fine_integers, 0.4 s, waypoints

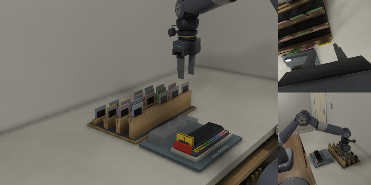R 641 -153 148, 0 0 -100, 20 -98 0, 56. Base. Camera -107 641 458, 75 -58 -33, -62 -78 -3
64121,-15339,14799,-31227,-3102,9,5641,0,0,0

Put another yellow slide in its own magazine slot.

64076,-15360,11073,-31343,-3113,74,5641,-5,0,-1
